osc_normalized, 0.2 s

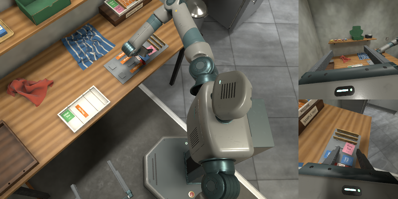R 282 -668 98, -43 -55 -72, -79 61 1, 68. L 525 196 589, 51 -86 -7, -85 -52 11, 128. Base. Camera 409 314 1496, -9 -40 -91, -100 4 8

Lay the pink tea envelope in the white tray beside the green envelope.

[-0.068, -0.064, -0.054, -0.007, 0.007, -0.187, -0.07, 0.000, -0.002, 0.000, 0.000, 0.000, 0.000, -1.00, 0.000, 0.000, 0.000]
